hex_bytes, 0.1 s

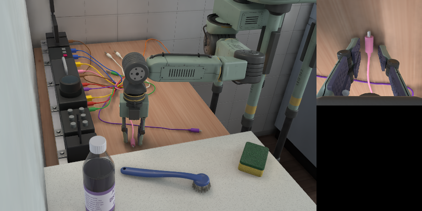R -33 693 840, 0 100 0, -100 0 -9, 31. Base. Camera 714, 4 56 83, 100 -7 0

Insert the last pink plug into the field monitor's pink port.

800800800800800800FF7800800800
